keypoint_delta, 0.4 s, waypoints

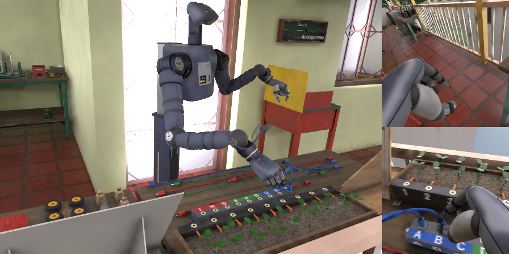R 349 533 979, 55 81 17, 39 -7 -92, 1, tips 14 35 124, 16 58 125, 7 45 63, -10 42 56, -22 42 51. L 559 397 1745, 22 92 -33, -97 18 -13, 15, tips 15 -26 124, 15 -67 125, 6 -43 75, -10 -40 66, -21 -39 60. Base. Camera 611, 1 32 95, 100 -4 0

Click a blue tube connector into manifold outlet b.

R486520498532473502525476509t502513496i502487495m500500500r500500500l501499501 L500500499500500501500500500t500500500i500500500m500500500r500500499l500500500 B500500500
